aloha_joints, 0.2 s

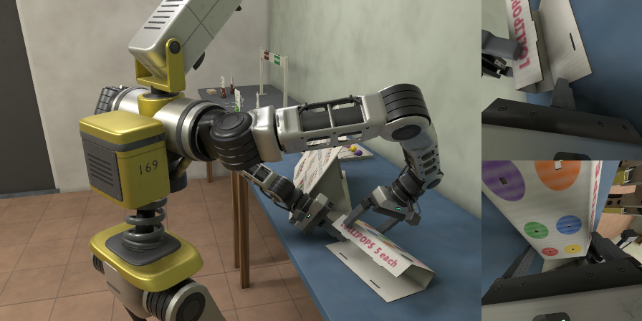R joints -66 126 21 81 -21 62 -77, 400 -335 64, -19 55 -81, -82 37 44, 110. L joints 61 -9 -104 70 -155 20 -44, 390 -279 15, 27 -80 -53, -17 50 -85, 0. Torso joints 414. Base. Camera -472 -721 610, 68 64 -36, 68 -73 -2
[1.057, -0.153, -1.821, 1.224, -2.698, 0.349, -0.772, 0.00, -1.156, 2.204, 0.371, 1.413, -0.365, 1.082, -1.348, 1.00, 0.414, 0.000, 0.000, 0.000]

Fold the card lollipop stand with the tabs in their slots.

[1.058, -0.169, -1.848, 1.189, -2.671, 0.349, -0.777, 0.00, -1.162, 2.225, 0.336, 1.410, -0.323, 1.056, -1.385, 0.95, 0.414, 0.000, 0.000, 0.000]
